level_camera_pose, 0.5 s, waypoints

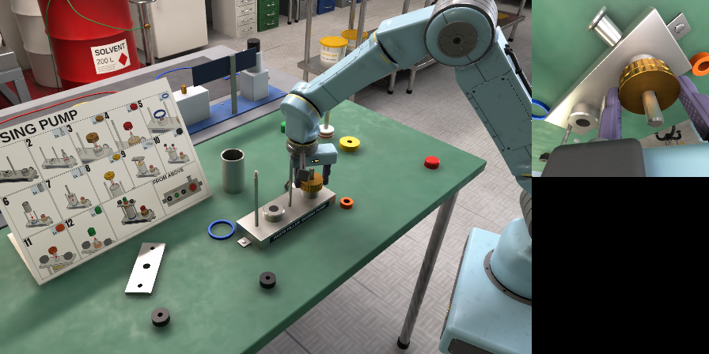R 81 621 823, 0 100 0, 98 0 18, 54. Base. Camera 693, 0 59 80, 100 0 0
R520655456500600500598500518054 B500500500

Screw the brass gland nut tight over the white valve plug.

R520655456499600500599501515064
